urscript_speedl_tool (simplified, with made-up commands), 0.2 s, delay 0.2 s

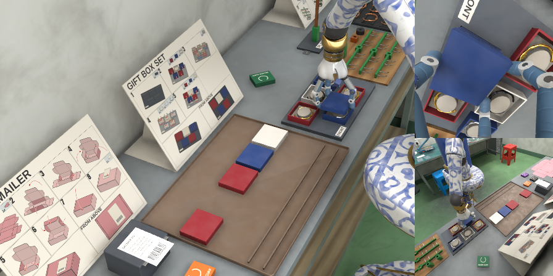R 321 1111 1522, 1 100 -5, -86 3 50, 87, tips 0 -69 147, 36 23 147, -36 23 148. Base. Camera 1172, -4 63 77, 100 6 0

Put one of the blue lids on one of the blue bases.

speedl(in_tool([-0.001, 0.002, 0.017, 0.00, 0.00, -0.04]), a=5)
rq_move(126)
set_thumb([0.000, 0.000, 0.000])
set_index([0.000, 0.000, 0.000])
set_middle([0.000, 0.000, 0.000])
set_base([0.000, 0.000, 0.00])
